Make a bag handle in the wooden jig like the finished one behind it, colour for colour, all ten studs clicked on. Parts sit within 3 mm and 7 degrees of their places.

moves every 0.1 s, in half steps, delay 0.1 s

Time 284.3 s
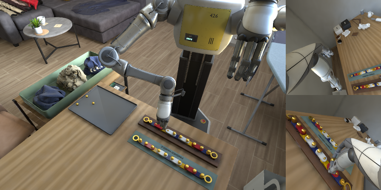C545 R527700390500600500477500403003t518538622i518565624m507549568r489546561e452631452 L561571353500600500537500593104t509510633i525388635m506387635r489387631e656548371

R521508492t500503499m500499504
R510502498t500503499r500499503
hold
hold
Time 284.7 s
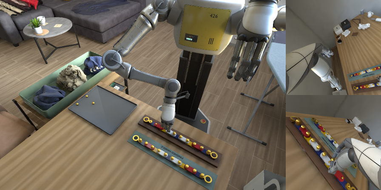C545 R531701388500600500477500403003t518537622i519565624m507547572r489545564e457634448 L561571353500600500537500593104t509510633i525388635m506387635r489387631e656548371

hold
R497506500
R496514499
R497518500
R500516500
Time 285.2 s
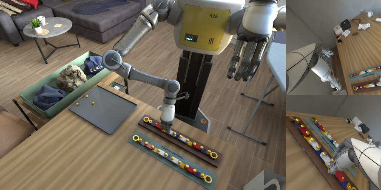C545 R530703388500600500477500403003t518537622i519565624m507548572r489545564e457634449 L561571353500600500537500593104t509510633i525388635m506387635r489387631e656548371

R501512501
R501508501
R500506503
R500506503
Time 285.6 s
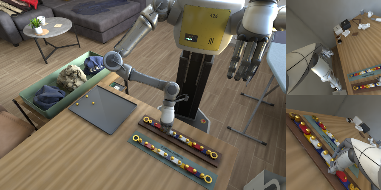C545 R530706387500600500477500403003t518537622i519565624m507548572r489545564e458636449 L561571353500600500537500593104t509510633i525388635m506387635r489387631e656548371

hold
hold
R499500501
hold
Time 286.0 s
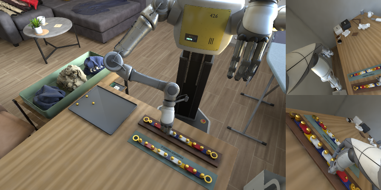C545 R531707387500600500477500403003t518537622i519565624m507548572r489545564e458637450 L561571353500600500537500593104t509510633i525388635m506387635r489387631e656548371

hold
Rt500502500i500498500
Rt500501500i500499500
Rt500499500i500501500
